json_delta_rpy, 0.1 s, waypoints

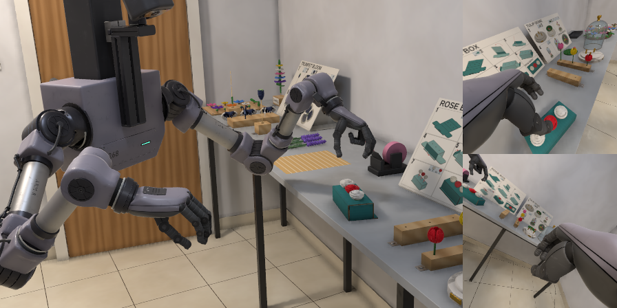R 560 -308 990, 32 28 -91, 69 59 42, 19, tips 15 30 124, 22 64 125, 5 64 126, -12 64 122, -32 65 109. L 569 375 966, 14 -36 -92, -95 -33 -1, 55, tips 15 -12 124, 24 -82 125, 5 -82 125, -11 -40 66, -27 -38 60. Base. Camera 1181 -1003 1419, -58 77 -28, 81 59 -6

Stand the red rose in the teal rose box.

{"done": true}
